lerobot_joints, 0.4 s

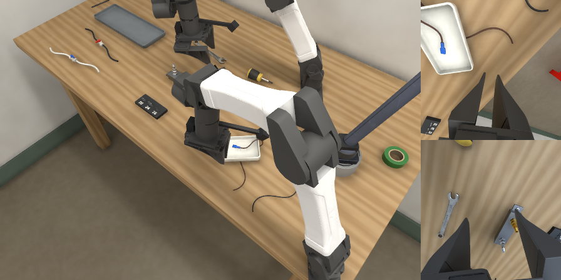R joints 1 30 68 87 92 3, 398 -297 118, -9 -3 -100, 3 100 -4, 75. L joints 40 24 84 72 94 28, 315 73 81, 5 5 -100, 21 98 6, 18. Camera 251 514 773, 12 -58 -81, -99 -14 -5
{"right_j1.pos": 1.1, "right_j2.pos": 29.9, "right_j3.pos": 68.4, "right_j4.pos": 86.7, "right_j5.pos": 91.8, "right_j6.pos": 2.9, "right_grip.pos": 100, "left_j1.pos": 40.2, "left_j2.pos": 24.3, "left_j3.pos": 83.7, "left_j4.pos": 72.0, "left_j5.pos": 94.1, "left_j6.pos": 27.9, "left_grip.pos": 24}

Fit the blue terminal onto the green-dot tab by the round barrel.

{"right_j1.pos": 1.1, "right_j2.pos": 29.9, "right_j3.pos": 68.4, "right_j4.pos": 86.7, "right_j5.pos": 91.8, "right_j6.pos": 2.9, "right_grip.pos": 100, "left_j1.pos": 50.6, "left_j2.pos": 30.8, "left_j3.pos": 78.0, "left_j4.pos": 70.2, "left_j5.pos": 95.2, "left_j6.pos": 34.5, "left_grip.pos": 24}
